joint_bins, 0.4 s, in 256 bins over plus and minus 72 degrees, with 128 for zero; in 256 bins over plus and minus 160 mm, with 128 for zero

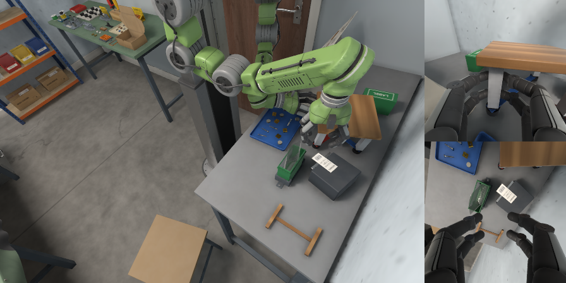R joints -6 -11 74 56 105 165 84, 500 -152 261, 0 0 -100, 89 46 0, 43, tips 18 -29 146, 18 29 146, -18 29 146, -18 -29 146. L joints -64 -24 19 78 67 112 -18, 392 123 102, 83 52 -21, 53 -85 -1, 14, tips 18 16 145, 18 -15 146, -18 -17 145, -18 14 143. Torso joints 823. Base. Camera 601 -597 817, -51 36 -78, 74 65 -18

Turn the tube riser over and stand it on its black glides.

128 128 128 128 128 128 128 86 128 128 128 128 128 128 128 128 128 128 128 128 128 136 122 116 124 131 138 1 128 128 128 127 128 127 127 128 129 127 128 129 128 128 128 128
